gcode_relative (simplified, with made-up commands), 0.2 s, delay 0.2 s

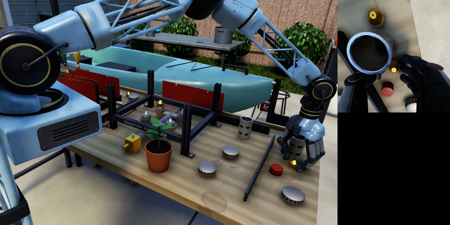R 754 -439 33, 0 0 -100, -15 -99 0, 38, tips 0 -32 176, 30 29 178, 0 29 178, -30 30 178. Base. Camera -96 -614 544, 65 63 -42, 71 -71 3

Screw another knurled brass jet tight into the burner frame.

G91 G1 X-0.1 Y-0.4 Z-1.1 A0.0 B0.0 C0.0 S29.1
M100 (thumb) 0.0 -0.5 0.0
M100 (index) 0.0 1.0 0.0
M100 (ring) 0.0 0.7 0.0
